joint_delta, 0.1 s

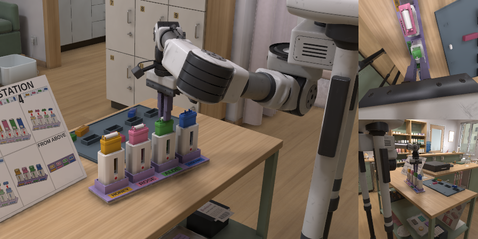R joints -78 107 77 135 -110 -87 -126, 565 40 174, 0 0 -100, 92 -38 0, 11. Torso joints 663. Base. Camera 18 1185 702, 37 -84 -39, -91 -42 5

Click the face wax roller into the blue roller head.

R499504487495487492503489 B500500500
